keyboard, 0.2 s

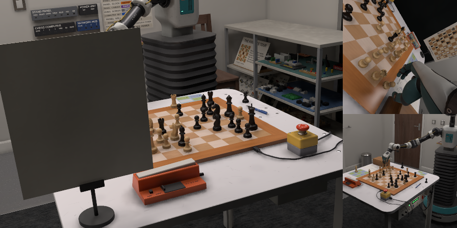R -281 505 1561, -21 97 -13, 52 0 -85, 44, tips 15 18 124, 24 76 125, 6 77 125, -10 40 66, -21 39 59. Base. Camera 591, -2 33 94, 100 7 0

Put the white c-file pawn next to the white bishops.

> a1 x1
